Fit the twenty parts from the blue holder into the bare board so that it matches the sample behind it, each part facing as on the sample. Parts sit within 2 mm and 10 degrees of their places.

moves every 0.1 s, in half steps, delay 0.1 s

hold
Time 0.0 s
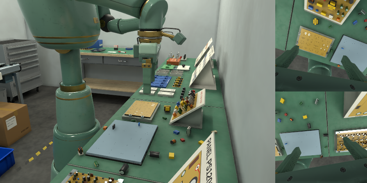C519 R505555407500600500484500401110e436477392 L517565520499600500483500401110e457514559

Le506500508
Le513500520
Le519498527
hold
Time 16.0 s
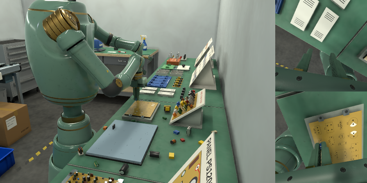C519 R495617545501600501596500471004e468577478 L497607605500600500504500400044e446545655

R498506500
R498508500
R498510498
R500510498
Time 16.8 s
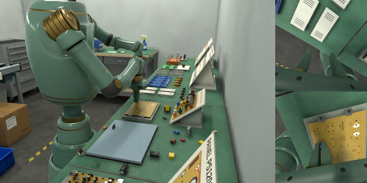C519 R495621545501600501596500471004e467577478 L497607605500600500504500400044e446545655

R500504500
R500506500
R500508498
R498506498
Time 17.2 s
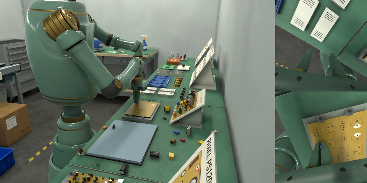C519 R495622546501600501596500471004e467578478 L497607605500600500504500400044e446545655

hold
hold
R500500500500500500524
hold
R500500500
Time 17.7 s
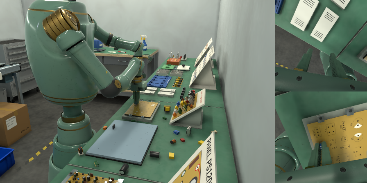C519 R495623545501600501596500471028e466578478 L497607605500600500504500400044e446545655

hold
R500494500
R500486498
R508470488500502500500
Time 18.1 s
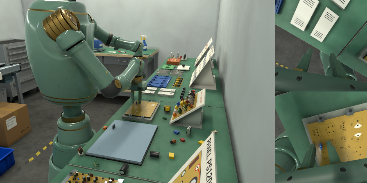C519 R495622545501600501596500471028e467578478 L497607605500600500504500400044e446545655

R520454471
R540446446500504500500
R557452422500506500500e528482447
R572458405498508500500e527478437
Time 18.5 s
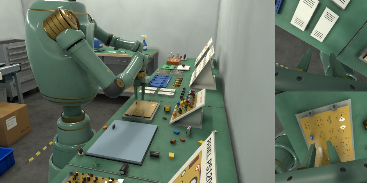C519 R503612535501600501595499468028e471575470 L497607605500600500504500400044e446545655

R578464395498508502500e526474431
R579470393498508502500e523474434
R577478393500508500500e514478440
R579488391500508500500e507482447
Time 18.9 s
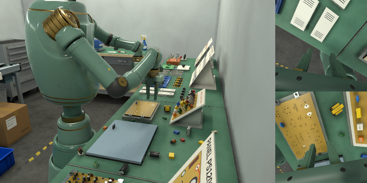C519 R519606513500600501593501462028e476570457 L497607605500600500504500400044e446545655

R579498393500508500500
R577510393498508498500
R577520393498510498500
R577528393498510498500
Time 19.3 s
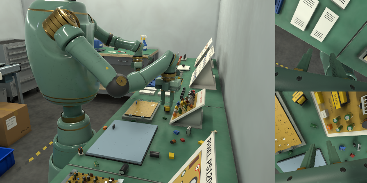C519 R536608491499600501590501457028e477566449 L497607605500600500504500400044e446545655

R577534393500508498500
R571536403500508498500
R559534420500506498500
R540528446500504498500
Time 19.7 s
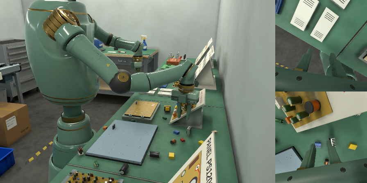C519 R550615471499600501588502452028e481561448 L497607605500600500504500400044e446545655

R521522473
R508516490
R502512500
R500508502498500498500
